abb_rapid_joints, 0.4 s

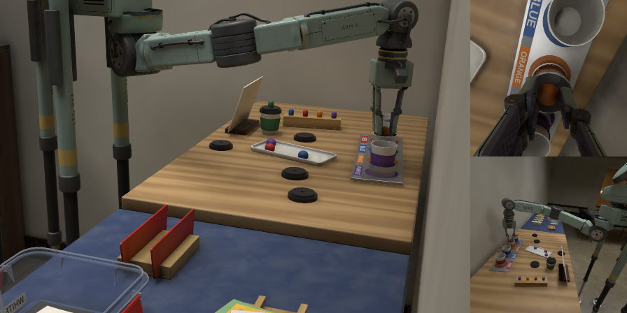R joints 35 100 -84 70 97 -99 -73, 843 11 94, 0 0 -100, 94 34 0, 23. Torso joints 599. Base. Camera 917 -1405 445, -28 91 -30, 95 30 3
MoveAbsJ [34.6,99.8,-84.3,70.2,97.3,-98.8,-73.3], vmax, fine, tool0;
g_MoveTo 23.2;
Set_torso [599.1];
Set_base [0.0,0.0,0.0];

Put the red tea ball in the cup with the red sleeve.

MoveAbsJ [34.6,99.6,-84.4,70.2,97.2,-98.8,-73.3], vmax, fine, tool0;
g_MoveTo 34.4;
Set_base [-0.1,-0.1,0.0];
